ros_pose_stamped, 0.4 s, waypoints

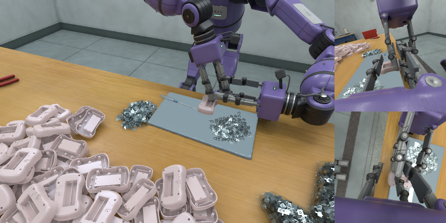R 634 138 805, 5 44 -90, 100 -2 5, 44. L 672 153 821, -7 -99 -8, -100 7 0, 44. Camera 1264 194 1193, -73 -28 -63, -37 93 2
right_pose: {position: {x: 0.6340, y: 0.1380, z: 0.8045}, orientation: {x: -0.693, y: -0.684, z: -0.179, w: 0.141}}
right_gripper: {position: 0.0437}
left_pose: {position: {x: 0.6716, y: 0.1525, z: 0.8209}, orientation: {x: 0.501, y: -0.539, z: 0.463, w: 0.493}}
left_gripper: {position: 0.0442}

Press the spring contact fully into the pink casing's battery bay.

right_pose: {position: {x: 0.6335, y: 0.1376, z: 0.7964}, orientation: {x: -0.691, y: -0.686, z: -0.178, w: 0.142}}
left_pose: {position: {x: 0.6717, y: 0.1526, z: 0.8208}, orientation: {x: 0.502, y: -0.542, z: 0.460, w: 0.493}}
